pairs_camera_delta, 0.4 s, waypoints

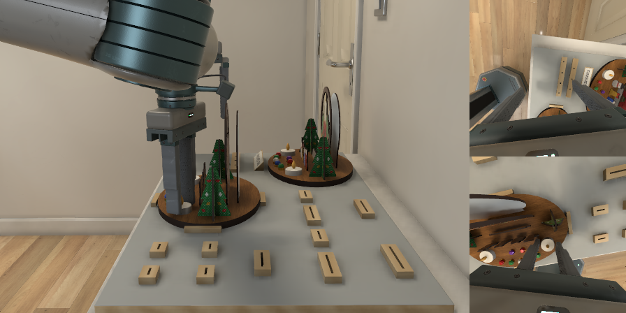R -92 78 919, 2 97 24, -36 23 -90, 42. L -94 -97 1240, 1 97 25, 97 -7 22, 128. Camera 343, -2 -97 -24

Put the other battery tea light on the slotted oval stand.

R: position x=-5 y=-44 z=-57 rotation rx=+0.1 ry=+0.0 rz=+0.0 | L: position x=+0 y=+0 z=+0
